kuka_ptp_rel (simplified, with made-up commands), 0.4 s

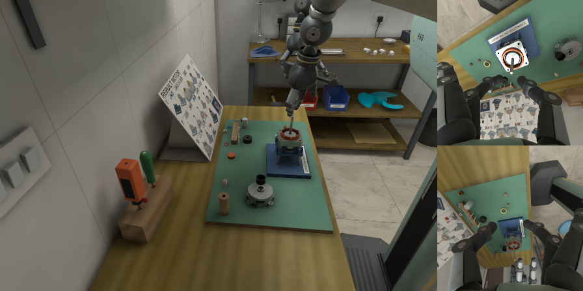R joints 118 60 -114 129 -72 14 -19, 422 -237 1078, 1 18 -98, -100 5 0, 46, tips 0 -33 145, 23 103 129, 0 31 147, -23 103 129. L joints 111 17 -106 119 -67 5 77, 432 1 1064, 11 -11 -99, 43 90 -6, 24, tips 0 22 145, 23 -98 133, 0 -20 146, -23 -98 133. Torso joints 823. Base. Camera 489 771 1459, 19 -79 -58, -98 -20 -4

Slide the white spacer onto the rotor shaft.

R: PTP_REL {A1 -0.25, A2 -0.49, A3 0.11, A4 -0.65, A5 0.15, A6 0.04, A7 0.36}
R: GRIP(42.0)
R: SET_thumb({thumb_x 0.0, thumb_y 2.6, thumb_z 0.0})
R: SET_middle({middle_x 0.0, middle_y -4.4, middle_z -0.1})
L: PTP_REL {A1 0.19, A2 0.54, A3 0.00, A4 0.35, A5 -0.03, A6 0.23, A7 -0.68}
L: GRIP(28.8)
L: SET_thumb({thumb_x 0.0, thumb_y 4.2, thumb_z 0.0})
L: SET_index({index_x 0.0, index_y 1.0, index_z 0.8})
L: SET_middle({middle_x 0.0, middle_y -4.3, middle_z -0.2})
L: SET_ring({ring_x 0.0, ring_y 0.1, ring_z 0.0})
